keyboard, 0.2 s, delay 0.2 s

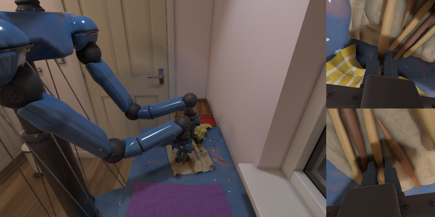R 69 665 645, 0 100 0, 97 0 -26, 17. L 125 608 770, 3 100 0, -99 3 -16, 11. Base. Camera 1504, -2 48 87, 100 5 0

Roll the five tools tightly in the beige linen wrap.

R> r3 z15 L> d14 r9 w28 e1 l1 x3
